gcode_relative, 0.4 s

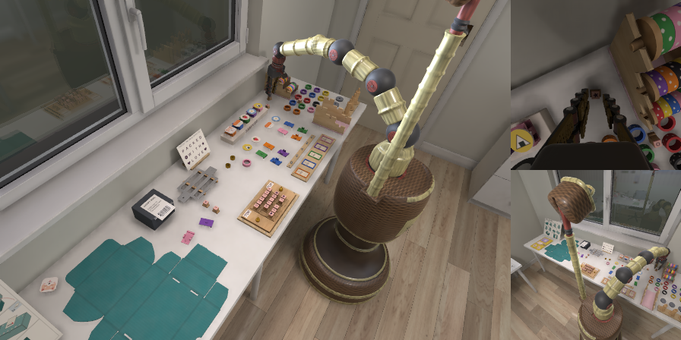R 860 -48 62, 13 -1 -99, -6 -100 0, 27. Base. Camera -306 1141 1085, 50 -48 -72, -64 -77 7

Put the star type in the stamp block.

G91 G1 X3.8 Y0.0 Z-22.1 A0.2 B0.3 C-0.8 S12.5
